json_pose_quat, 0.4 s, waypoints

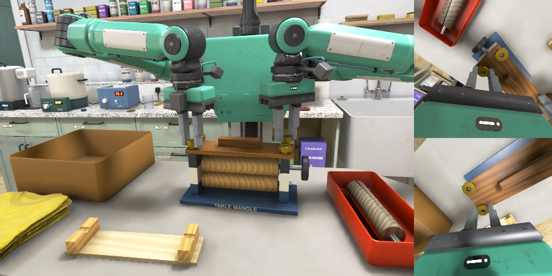R 544 -117 148, -1 1 -100, 44 90 0, 25. L 509 91 150, 0 0 -100, 49 -87 0, 25. Base. Camera 1138 32 334, -94 -18 -29, -17 98 -5
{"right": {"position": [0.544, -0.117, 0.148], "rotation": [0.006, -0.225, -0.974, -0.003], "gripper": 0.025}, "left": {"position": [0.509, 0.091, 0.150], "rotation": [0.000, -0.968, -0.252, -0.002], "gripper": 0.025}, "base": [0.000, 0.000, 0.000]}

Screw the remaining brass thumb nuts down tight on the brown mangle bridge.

{"right": {"rotation": [0.008, -0.645, -0.764, 0.005], "gripper": 0.014}, "left": {"position": [0.509, 0.092, 0.147], "rotation": [0.000, -0.975, 0.224, -0.001], "gripper": 0.014}, "base": [0.000, 0.000, 0.001]}
